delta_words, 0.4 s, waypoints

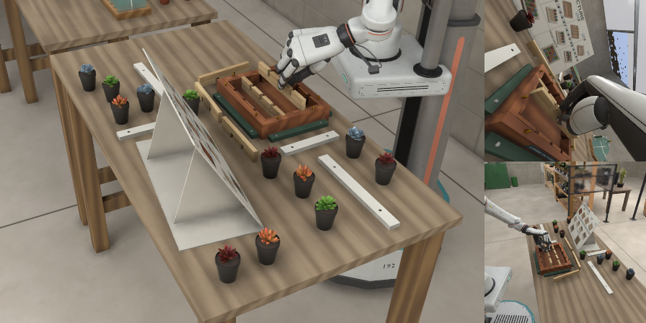R 137 826 1483, -42 82 38, -87 -25 -42, 0, tips 26 58 176, 33 83 180, 8 61 170, -15 61 79, -31 59 72. Base. Camera 914, 1 60 80, 100 -1 0

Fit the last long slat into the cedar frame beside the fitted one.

R down 4 near 1t514534484i494463483m500498498r500500499l501500500 B500500500
